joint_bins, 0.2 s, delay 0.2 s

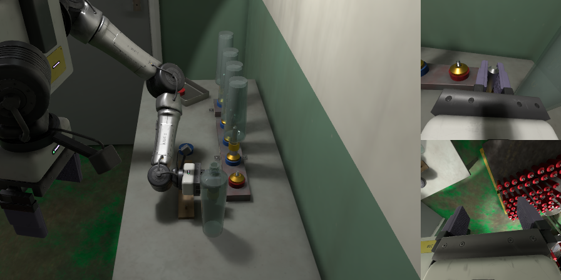R joints 5 106 9 114 111 -96 26, 363 -478 539, 0 0 -100, 0 -100 0, 94. L joints 50 16 -112 82 -39 -93 -57, 524 72 115, 99 13 0, 13 -99 0, 15. Torso joints 417. Base. Camera 627 -823 915, -11 80 -59, 99 15 2

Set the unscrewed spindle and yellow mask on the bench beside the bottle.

128 128 128 128 128 128 128 255 126 125 128 122 127 130 130 0 128 128 128 128
